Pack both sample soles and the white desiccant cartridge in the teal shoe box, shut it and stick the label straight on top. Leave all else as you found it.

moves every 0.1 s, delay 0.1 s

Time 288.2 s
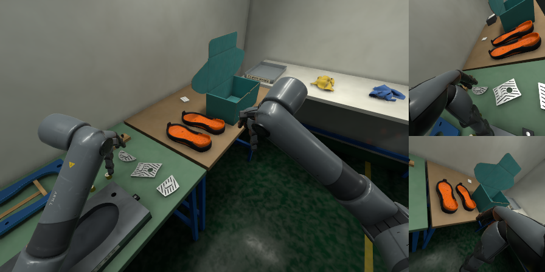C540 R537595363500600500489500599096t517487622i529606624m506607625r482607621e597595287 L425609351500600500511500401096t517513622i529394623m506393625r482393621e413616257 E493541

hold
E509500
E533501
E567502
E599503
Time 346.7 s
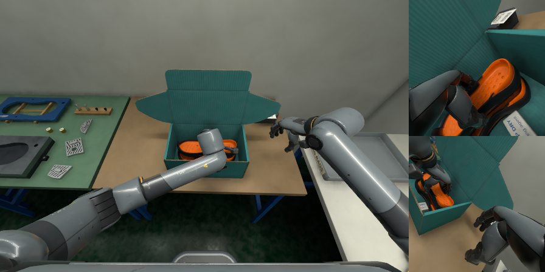C552 R571631346500600500460500592056t517511624i527583625m506583625r484584621e611598241 L506659358490600501490500401058t516489623i527415625m506414625r484412621e435611280 E500552

Lt500501500i500498500m500498500r500498500
Lt500501500i500498500m500498500r500497500
Lt500501500i500498500m500497500r500497500
Lt500510500i501492500m500492500r499492500
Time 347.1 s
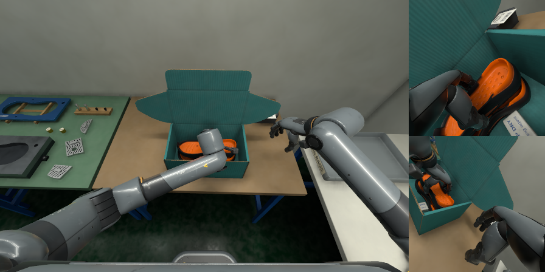C552 R571631346500600500460500592056t517511624i527583625m506583625r484584621e611598241 L506659358490599501490500401065t516492624i527411625m506411625r484409621e435611280 E500552

Lt501516499i501488499m500487499r499490500
Lt501517499i501490500m500491500r499491500
Lt501507500m500497500r500496500
Lt500499500i500501500m500501500r500501500
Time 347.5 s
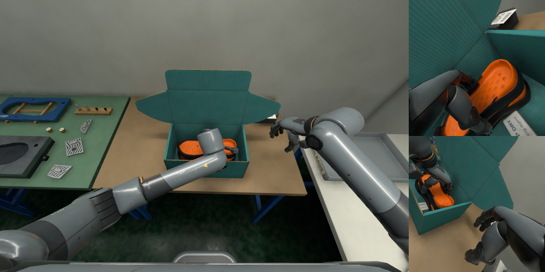C552 R571631346500600500460500592056t517511624i527583625m506583625r484584621e611598241 L506659358490599501490500401094t517509623i529399625m506399625r483399621e435611280 E500552

hold
hold
hold
hold
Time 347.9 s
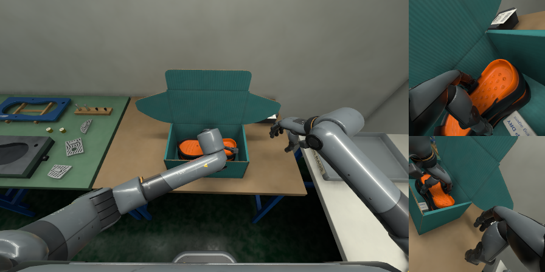C552 R571631346500600500460500592056t517511624i527583625m506583625r484584621e611598241 L506659358490599501490500401088t517505623i528401625m506401625r483401621e435611280 E500552

hold
L500499500
hold
R494498498500502502500
R484496494501504505500
R471494489502506508500 L499494500
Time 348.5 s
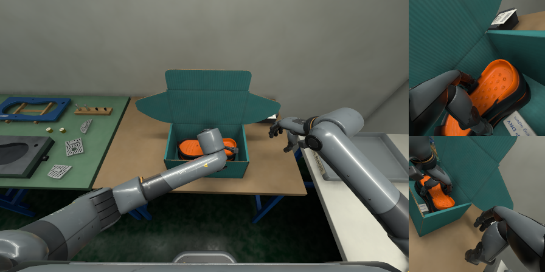C552 R568630345497600501463498593056t517511624i527583625m506583625r484584621e610600240 L506659358490599501490500401088t517505623i528401625m506401625r483401621e434611280 E500552

R460493485503508512500 L499483499
R454493483503510514500 L499471498
R452496482503510514500 L500462497
R451501482503510515500 L500457497
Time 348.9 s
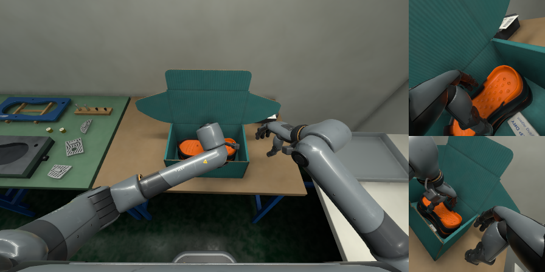C552 R546628338476597508479487597056t517510624i527583625m506583625r484584621e601608233 L506645357490600501490500401088t517505623i528401625m506401625r483401621e434610281 E500552

R451506483503510515500 L501458497e499493510
R453509483503510514500 L500464497e500492510
R455510484503510513500 L500474498
R462510486502508512500 L500484499
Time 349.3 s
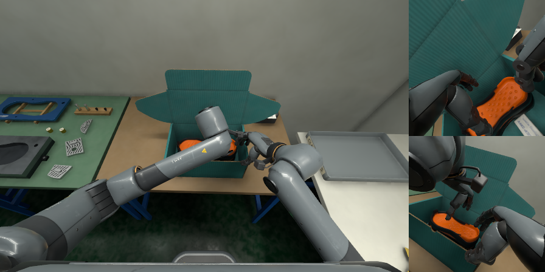C552 R526631331459590517498481598056t517510624i527583625m506583625r484584621e584617222 L506632356490600501490500401088t517505623i528401625m506401625r483401621e434608285 E500552

R472509490502505509500
R484506494501503505500 L501499500
R494503498
hold
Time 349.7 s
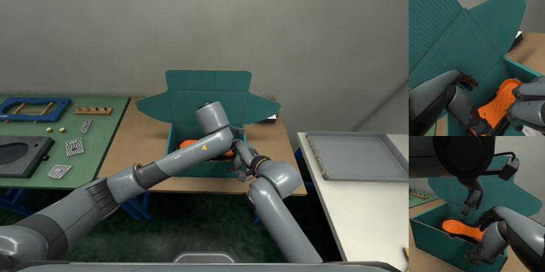C552 R520633329454587520503479598056t517510624i527583625m506583625r484584621e576619216 L506631356490599501490500401088t517505623i528401625m506401625r483401621e434607285 E500552

R500500500 L500500500
hold
R497504500t500505500i500495500m500495500r500495500 L494495499500500497500t500494500i500505500m500505500r500504500
R493512503 L486487499500500493500
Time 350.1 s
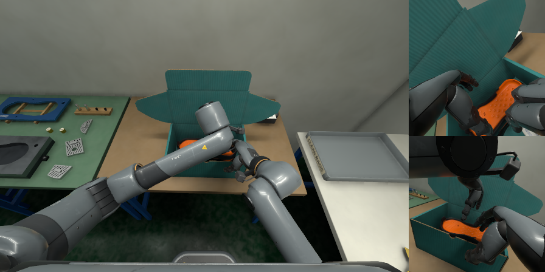C552 R519634329454587519502479598055t517511624i527582625m506582625r484583621e575619215 L506630356491600501490500401086t517504623i528402625m506402625r483402621e433608284 E500552

R490518505i500495500m500495500r500495500 L477479499501500488500t500494500i500504500m500505500
R488520505t500504500i500495500m500495500r500495500 L470474498501500484500t500494500i500504500m500505500r500504500
R488519504t500504500i500495500m500495500r500495500 L466471498501500482500t500494500i500504500m500505500r500504500
R491516503i499495500m500495500r500495500 L466470498501501482500t500494500i500504500m500505500r500504500
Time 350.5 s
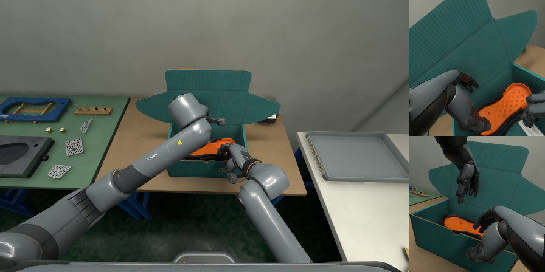C552 R515642331454587519502480598042t517517624i526575625m506576625r485576621e572620217 L495620355513599502490504401071t517496623i528408625m506409625r483407621e422610276 E500552

R495511502t500504500i499495500m500495500r500495500 L467470498500500482500t500494500i500504500m500505500r500504500
Rt500504500i499495500m500495500r500495500 L467471498500500482500t500495500i500504500m500505500r500504500
Rt500504500i499494500m500495500r500495500 L467471498500500482500t500495500i500504500m500505500r500504500
R500500500t500504500i499494500m500495500r500495500 L467471498501500482500t500495500i500505500m500505500r500504500
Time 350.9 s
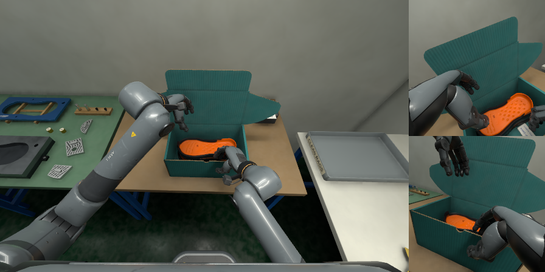C552 R513645331454587519502479598032t517521624i526569625m506569625r485570621e570621217 L481607354539592503490507401060t517490623i527413625m506415625r484412621e414612266 E500552

Rt500505500i499494500m500495500r500495500 L467471499501500483500t500496500i500505500m500505500r500504500
Rt500505500i499494500m500495500r500495500 L468471501500500482500t500496500i500505500m500505500r500504500
Rt500505500i499494500m500495500r500494500 L470472506500500482500t500497500i500505500m500505500r500505500
Rt500505500i499494500m500495500r500494500 L472472512501501482500t500497500i500505500m500505500r500505500
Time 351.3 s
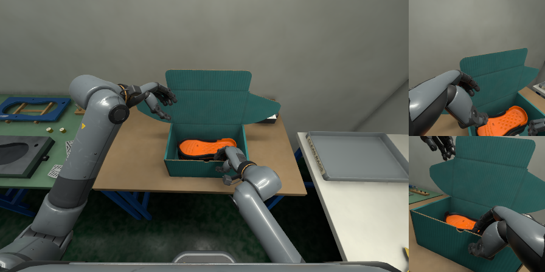C552 R513645332454587519502479598020t517526624i525561625m506563625r486564621e570621217 L469594355562578503493510401049t517485623i527419625m506421625r484416621e411613261 E500552

Rt499505500i499494500m500495500r501494500 L474473518501501482500t500497500i500505500m500505500r500505500
Rt499505500i499494500m500495500r501494500 L476473525500500482500t500497500i500505500m500505500r500505500
Rt500505500i499493500m500495500r501494500 L479473531500500482500t500497500i500505500m500505500r500505500
Rt500506500i500496500m500494500r501494500 L483473537501500482500t500497500i499505500m500505500r500505500
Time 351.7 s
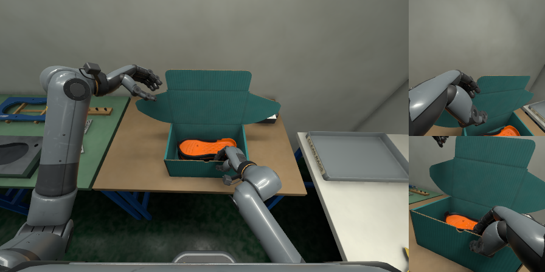C552 R514645332454587519502479598008t517532624i524556626m506557625r487556621e570621217 L459581365581559503494513401040t517482623i526425625m506427625r485423621e412611267 E500552

Rt500506500i500498499m500494500r500495500 L494481534501499485500t500496500i499505500m500505500r500506500
Rt500506500i500499499 L511493525500499489500i499505500m500505500r501506500
Rt501506498i500495498m500499499r500496499 L526504514500500493500t500496500i499506500m500505500r501506500
Rt502516494i499488496m500497498r500496499 L533510506t500496500i499506500m500505500r501506500
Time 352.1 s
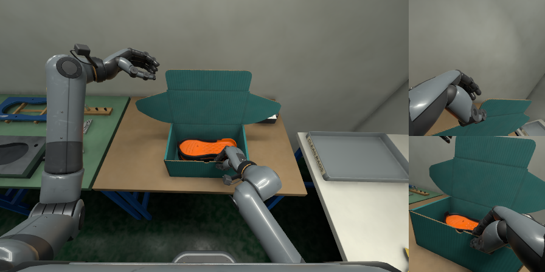C552 R513645331454587519503480598000t517536624i524552625m506552624r487550621e570621217 L464577377590543503496514401028t517478623i525432625m506434625r485431621e418609275 E500552

Rt503526488i498482492m500494496 L531512501t500496500i499506500m500505500r501506500
Rt504530486i498481491m500493496r500496498 L524510500t500496500i499506500m500505500r501506500
Ri498480491r500496498 L515507500t500496500i499506500m500505500r501506500
L507503500t500496500i499506500m500505500r501506500
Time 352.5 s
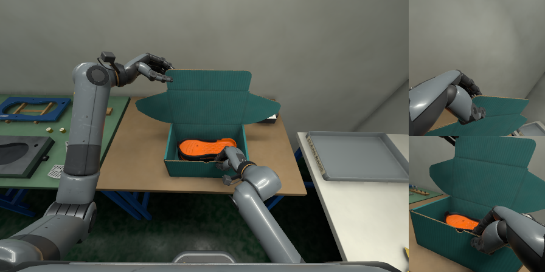C552 R513645331454587519502480598000t517538623i524551625m506551624r487550621e570621217 L472581377590543503497514401019t517474623i525439625m506439625r486437621e422611274 E500552

Lt500496500i499506500m500506500r501506499
Lt500496500i499507500m500506500r501506499
Lt500495500i499507499m500506499r501506500
Lt500495500m500505500
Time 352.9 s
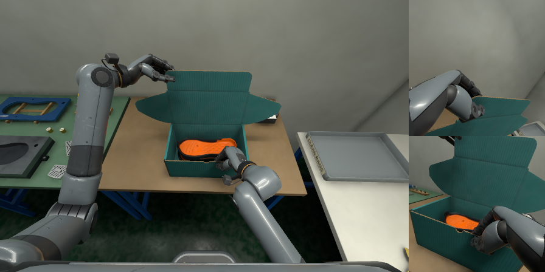C552 R513645331454587519502480598000t517538623i524551625m506551623r487550621e570621217 L473581377590543503497514401007t517469624i524446625m506446625r487444621e422612274 E500552

Lt500495500m500503500r500504500
Lt499495500
Lt500499500r500503500
Lt501489496i499507497m500503498r500505500
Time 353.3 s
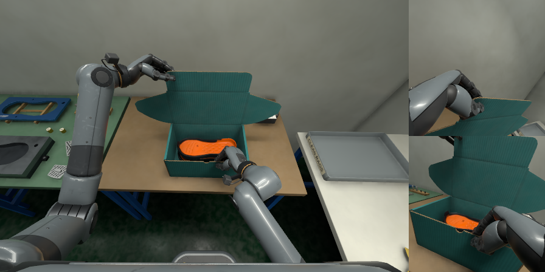C552 R513645331454587519502480598000t517538623i524551625m506551623r487550621e570621217 L473581377590543503497514401001t517465624i524448625m506449625r487448621e422612274 E500552

Lt503479491i499513494m500507496
Lt503472487i499517492m500509495
Lr500505498
Li499517492r500506497
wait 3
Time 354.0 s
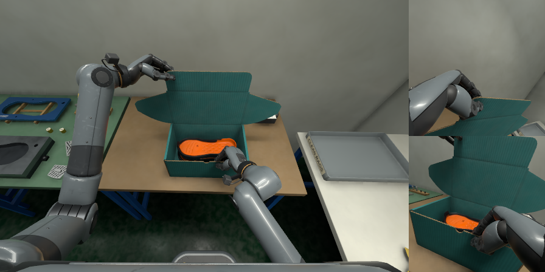C552 R513645331454587519502480598000t517537623i524551625m506551623r487550621e570621217 L473581377590543503497514401000t517463623i524449624m506450624r487452621e422612274 E500552

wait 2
L499500500507500500500
L499500501515500500500
L499500500518500500500
L500501499518500500500
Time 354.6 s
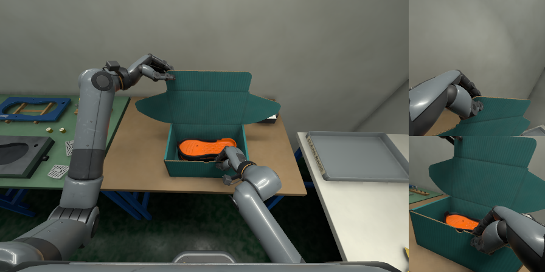C552 R513645332454587519502480598000t517538623i524551625m506551623r487550621e570621217 L473581378590542512497534406000t518463623i524448625m506451623r488455620e423614271 E500552

L500501498517500499500i498519491m500506497r500501500
L500502498515500499500
L500503496516500500500
L500505494517500500500t501475489i498522490m500504498r500501499
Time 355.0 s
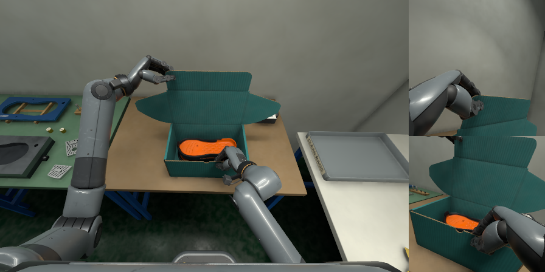C552 R513645332454587519502480598000t517538623i524551625m506551623r487550621e570621217 L473581377590537521498553415000t519462622i524446625m506452623r488455620e426617266 E500552

L500507492519501500500
L500509491520501500500
L501512491519501500500t499477490i498524488e506507487
L501516491518501500500e502505488
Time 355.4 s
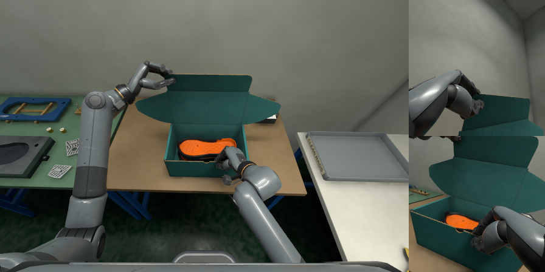C552 R513645332454587519502479598000t517538623i524551625m506551623r487550621e570621218 L473582373591528531498577436000t521460622i524443626m506452623r488457619e428619261 E500552

L501519492517501500500e501504489
L501522494517500500500t500478489i498523490m500506496e503503492
L501525497517500500500e505503496
L501526498516501500500e506501500
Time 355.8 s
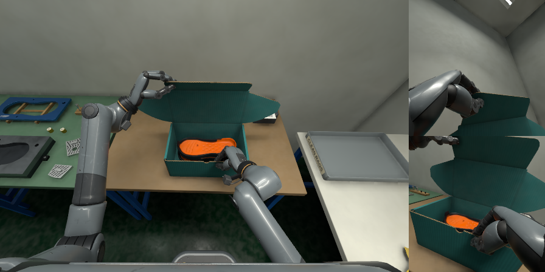C552 R513645332454586520502479598000t517538623i524551625m506551623r487550621e570621218 L472588370591518538499591459000t522457621i524443626m506448625r487452621e429621258 E500552

Rt504528487m500494497r500495497 L501526500516501500500e506500504
L501525501516501500500e505499508
L501525503515501500500i498519492e503497511
L502525504515501500500e501495515
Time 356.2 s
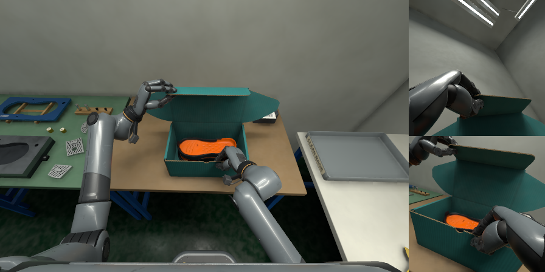C552 R513645332454586519502479598000t517538623i524551625m506551624r487550620e570621218 L472594370591508541500598480000t520460622i524446625m506446625r487447623e431620261 E500552

L502525506515502500500e499493520
L501525508515502500500t502476489i499516493r501512494e498490525
L501525511514501500500e501488528
L502524512511501500500t503475488i499514494
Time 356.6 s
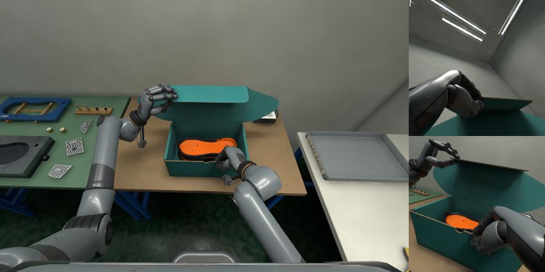C552 R513645332454586519502479598000t517537623i524551625m506551624r487550620e570621218 L472600373590497543501600507000t519461622i524448625m506445626r487442624e432616271 E500552

L502522512507502500500
L502519511503502501500i499511495r501516493
L502515507498502501500
L502510500493502501500t503475488i499517492m500514494r501513495
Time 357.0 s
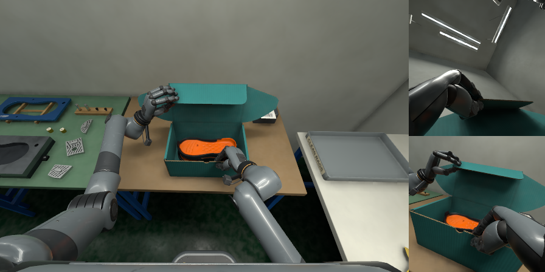C552 R513645332454586519502479598000t517537623i524551625m506551624r487550620e570621217 L472604377590491542501598517000t517462622i524449624m506444626r486439624e433611280 E500552

L501503492486502502500
L501496485481502502500
L500491482479502501500i499514493r501513495
L500489482479502501500
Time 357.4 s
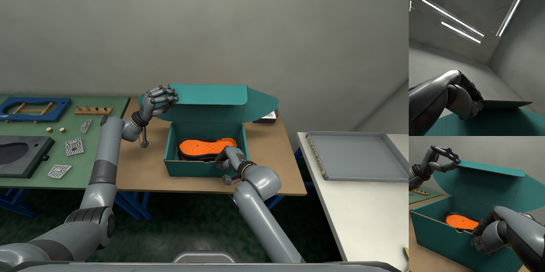C552 R513645332454587519502479598000t517537623i524551625m506551624r487550620e570621217 L472601371591501542500600498000t516463623i524451624m506445626r486440624e431618267 E500552

L500487484481501501500
L500487487483501500500m500512494r501509496
L500487491484501500500
L500488495485501500500
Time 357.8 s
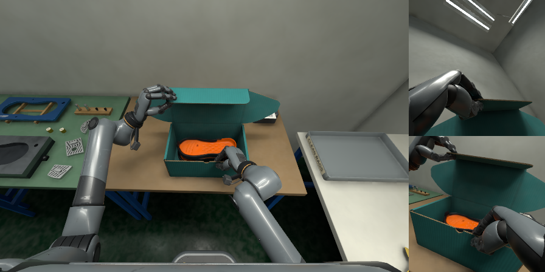C552 R513645332454587519502480598000t517537623i524551625m506551624r487550620e570621217 L472595365591511540499597475000t517463623i524450624m506446626r487443622e424620255 E500552

L500489498486500500500t504473488i499515493r500504498
L501492500488500500500
L501495500493500500500
Li499517492m500510495r500501500
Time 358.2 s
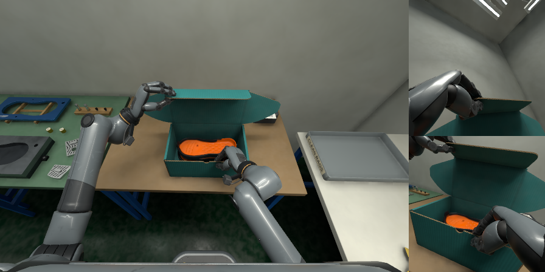C552 R514645332454587519502480598000t517537623i524551625m506551624r487549620e570621217 L473591365591518538499592460000t517462623i524449624m506447625r487445621e418618252 E500552

L501500500499500500500
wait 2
Rt503522491i499485494m500495498r500497499 Lt502480492i499513494m500508496
Rt501508497i500495498m500498499r500499500 Lt501493498i500504498m500503499r500501500
R500499500t500499500i500501500m500501500r500501500 L500500500t500501500i500499500m500499500r500499500
Rt500499500i500501500r500501500 Lt500501500i500499500r500498500
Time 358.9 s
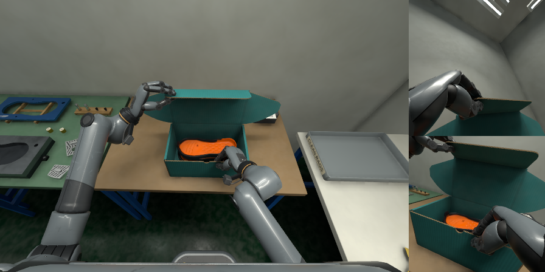C552 R514645332454587519502480598000t516535623i524551625m506551624r487550621e570621217 L472591365591518538499591459000t517463623i524448624m506446626r487444622e418618252 E500552

Rt500499500i500503501m500503500r500502500 Lt500501500i500498500m500498500r500497500
Rt500499500i500504501m500503500r500503500 Lt500502500i500498500m500498500r500497500
Rt500496499i501509500m500507500r499507500 Lt500505500i501491501m500492500r499494500
Rt501490499i502517498m500512500r499510500 Lt500512500i501490499m500489499r499492499
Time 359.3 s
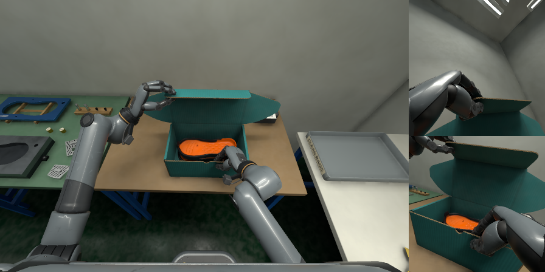C552 R513645332454587519502479598007t516532623i524556626m506556624r487555621e570621217 L472591365591518538499591459009t517467623i524442625m506441626r486439622e417618252 E500552

Rt501486500i502519498m500512500r499513500 Lt500516500i502483500m500488499r499488499
Rt500484500i502519499m500514501r499515500 Lt500517500i502484499m500485499r499485500
Rt500490500m500514501 Lt500510501i501487501m500488500r499490500
Rt500496501r499511500 Lt500504500i501493500m500492500r499494500
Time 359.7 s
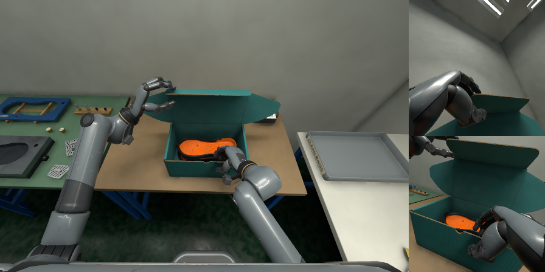C552 R513645332454587519502479598040t517517623i526576624m506571624r485570621e570621217 L472591365591518538499591459041t517484623i526426624m506426625r485425621e417618252 E500552

Rt500499500r499508500
Lt500499500
Rr500502500
hold
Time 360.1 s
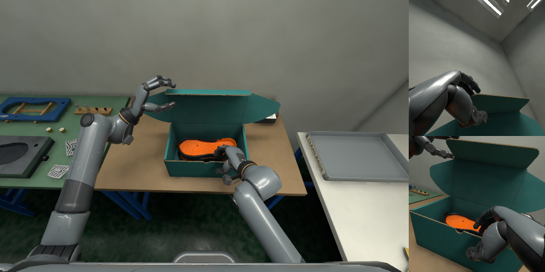C552 R513645331454587519502479598044t517516623i526577624m506577625r485577621e570621217 L472591365591518538499591459044t517484624i526423625m506423625r485423621e417618252 E500552

R501498499 L498500500
R506489497 L487500500
R512479496 L474500501
R519472496500501501500 L463500501499500500500
R527470498500501502500 L459501502497500500500
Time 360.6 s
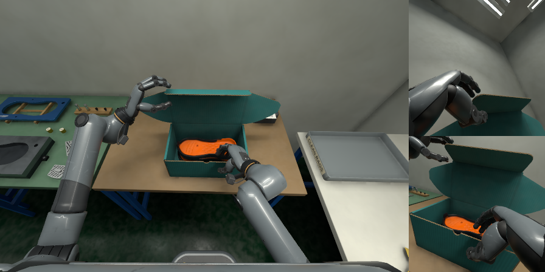C552 R517639330454586520503479598044t517516623i526577624m506577625r485577621e574619216 L465591365591518538499591459044t517484624i526423625m506423625r485423621e415617252 E500552

R536473505500501503500 L460503505492500500500
R543477512500502505500 L465505508485500500500
R547479516500503506500 L472506509481500501500e469482500
R547480517501503505500 L478506509481500501500e469480500
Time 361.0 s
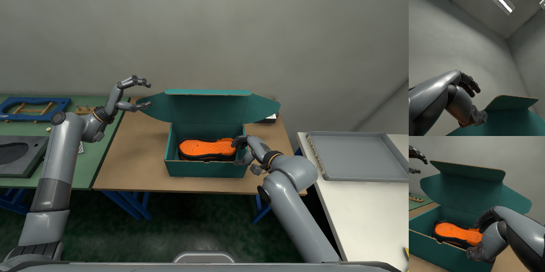C552 R533627333449583521507479598044t517516623i526577624m506577625r485577621e585616218 L449593367591524534499584445044t517483624i526423625m506423625r485423621e405612252 E500552

R547480516501502505500 L480506509481500501500
R547480516500502506500 L480506509481499501500
R547480518500503506500 L481506510481498501500
R546481521500503506500 L482507510481496502500
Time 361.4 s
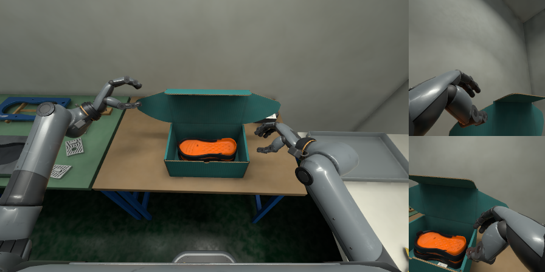C552 R553618341443579523512480597044t517516623i526577624m506577625r485577621e597610222 L440596371590534526498565424044t517484624i526423625m506423625r485423621e394603253 E500552

R542482526500503506500 L484507509482494504500
R538483533500504507500 L485507509483492505500
R531485540501504507500 L487507510484490506500e473460501
R524487544501504507500 L490507510485489507500
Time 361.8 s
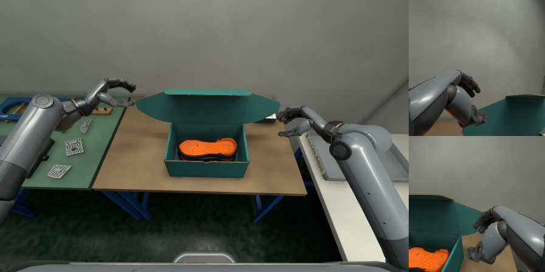C552 R571610356436572527519481596044t517516623i526577624m506577625r485577621e603607233 L432600376585547524504539408044t517483624i526423625m506423625r485423621e383589254 E500552

R518490546500503506500 L491507510486489508500
R514492544500503505500 L491507509487488508500
R509494535501503504500 L491506508488489508500
R506496523501502503500 L492504506490491506500
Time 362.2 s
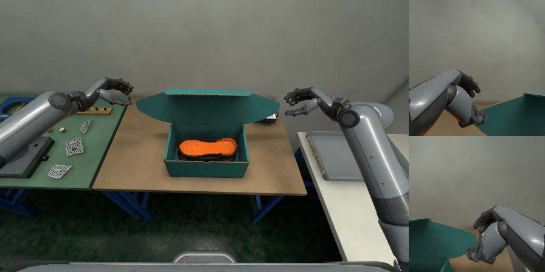C552 R577606372431566529524482596044t517516623i526577624m506577625r485577621e604605249 L429604379576560526515524404044t517483624i526423625m506423625r485423621e375567257 E500552

R503498511 L495502503494494503500e498484505
R500499503500501500500
R499500499
hold
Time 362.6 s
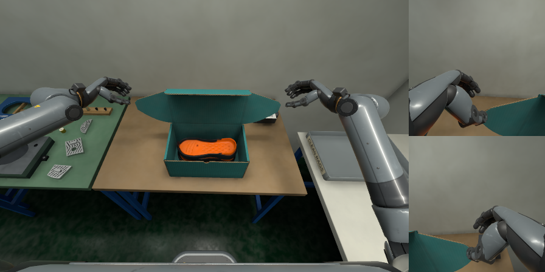C552 R578604377430565531526483595044t517516623i526577624m506577625r485577621e603605252 L427604381571565526520517404044t517483624i526423625m506423625r485423621e375563258 E500552

hold
hold
L501500500
L501500500
hold
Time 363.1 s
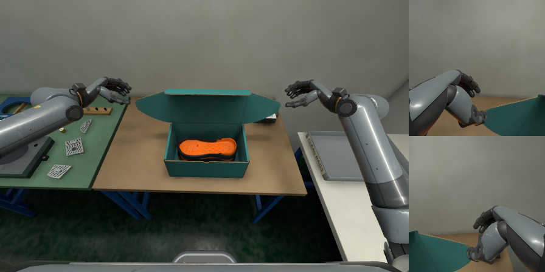C552 R578605376430565531526482595044t517516623i526577624m506577625r485577621e603605252 L427605381571565526520517404044t517483624i526423625m506423625r485423621e375563258 E500552

hold
hold
L501499500e502511499
Le504524495
Le506530494
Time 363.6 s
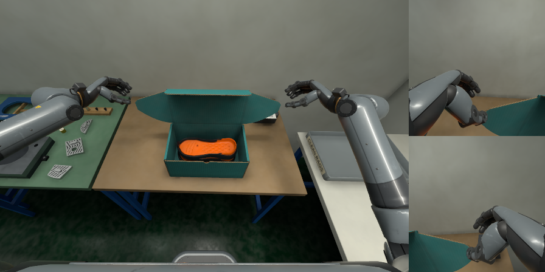C552 R578605376430565531526482595044t517516623i526577624m506577625r485577621e603605252 L428605381571565526520517404044t517483624i526423625m506423625r485423621e376568257 E500552

L499501500e509534495
Le512535496
Le514535496
Le517535498
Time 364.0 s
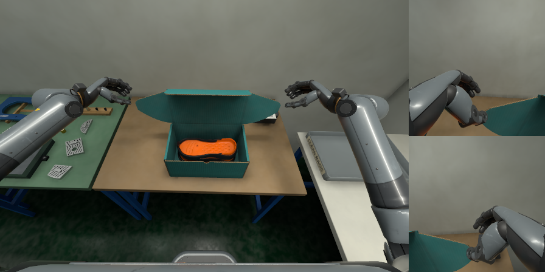C552 R578605376430565531526482595044t517516623i526577624m506577625r485577621e603605252 L427605381571565527520517404044t517483624i526423625m506423625r485423621e380583256 E500552

Le515528499
hold
hold
R499501500t500501500 L501501500t500499500m500501500r500501500
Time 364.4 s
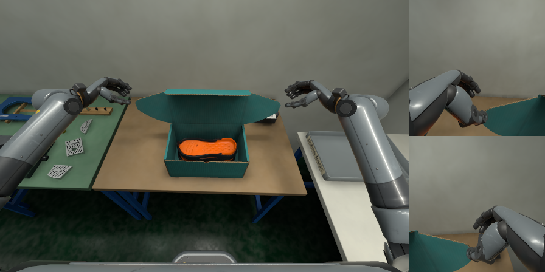C552 R578605376430565531526482595044t517516623i526577624m506577625r485577621e603605252 L427605381571565527520517404044t517483624i526423625m506423625r485423621e384590255 E500552

R493506500502498500500t500505500i500496500m500495500r500495500 L507506499502502500500t500495500i500505500m500505500r500505500
R487511501503497501500 L514512498504503500500
R484515501503497501500i500496500m500495500 L517516497504503500500t500495500m500505500r500505500
R483515501503497500500t500504500i500496500m500495500r500496500 L517515498503502500500t500496500i500505500m500505500r500505500
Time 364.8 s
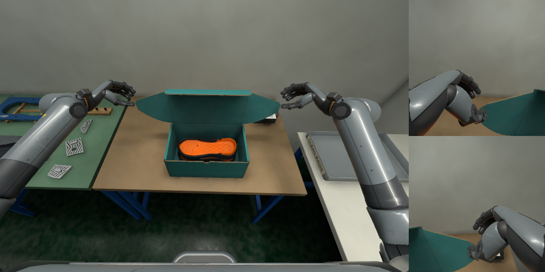C552 R574609377429563531523479595036t517521623i526574624m506572625r485573621e601607252 L432609380572564527517521404035t517479624i526428625m506428625r485428621e386593255 E500552

R485513500i500496500m500495500r500496500 L515514499t500496500m500505500r500505500
R489510499t500503500i500496500m500495500r500496500 L512511499t500496500i500504500m500505500r500505500
R494506499t500503500i500496500m500495500r500496500 L507506499t500496500i500505500m500505500r500505500
Rt500503500i500496500m500495500r500496500 Lt500496500m500505500r500505500
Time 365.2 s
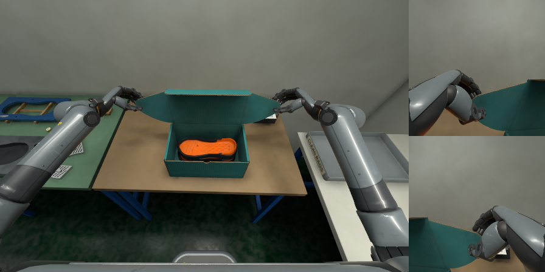C552 R569613377429563530521478595027t517524623i526569624m506567625r486568621e599609251 L437614380572564527516522404025t517475624i525432625m506434625r486434621e388596255 E500552

R500500500t500504500i500496500m500495500r500496500 Lt500496500i500505500m500505500r500505500
Rt500504500i500496500m500495500r500496500 Lt500496500i500505500m500505500r500505500
Rt500504500i500496500m500495500r500496500 Lt500495500i500505500m500506500r500505500
Rt500504500i500496500m500495500r500496500 Lt500495500i500505500m500506500r500505500
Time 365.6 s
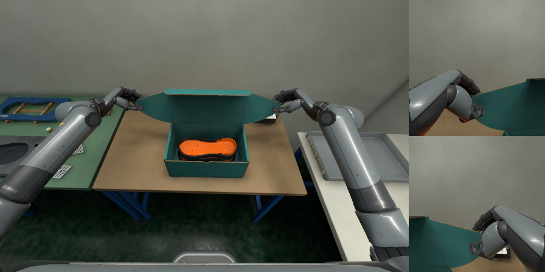C552 R569613377429563530521478595017t517528623i525564624m506560625r486563621e599609251 L437613380572563527516522404014t517470624i525438625m506440625r486440621e388596255 E500552

Rt500504500i500496500m500495500r500496500 Lt500495500i500505500m500506500r500505500
Rt500504500i500496500m500495500r500496500 Lt500495500i500505500m500506500r500505500
Rt500504500i500496500m500495500r500496500 Lt500495500i500505500m500505500r500505500
Rt500504500i500496500m500495500r500496500 Lt499495500i499505500
